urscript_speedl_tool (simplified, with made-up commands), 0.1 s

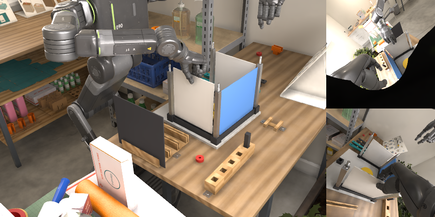R 77 588 1052, 9 100 5, 77 -10 63, 0, tips 15 41 124, 24 53 125, 6 55 125, -10 43 56, -22 42 51. L 337 435 1160, -1 100 0, 67 1 74, 18, tips 15 -24 124, 15 -70 126, 6 -44 75, -10 -41 66, -21 -40 59. Base. Camera 1629, -3 56 83, 100 5 0

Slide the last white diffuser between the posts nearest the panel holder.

right: speedl(in_tool([-0.003, 0.001, 0.025, 0.00, 0.00, 0.00]), a=5)
right: rq_move(255)
right: set_thumb([0.000, 0.000, 0.000])
right: set_index([0.000, 0.000, 0.000])
right: set_middle([0.000, 0.000, 0.000])
right: set_ring([0.000, 0.000, 0.000])
right: set_little([0.000, 0.000, 0.000])
left: speedl(in_tool([0.000, 0.000, 0.000, 0.00, 0.00, 0.00]), a=5)
left: rq_move(207)
left: set_thumb([0.000, 0.000, 0.000])
left: set_index([0.000, 0.000, 0.000])
left: set_middle([0.000, 0.000, 0.000])
left: set_ring([0.000, 0.000, 0.000])
left: set_little([0.000, 0.000, 0.000])
set_base([0.000, 0.000, 0.00])
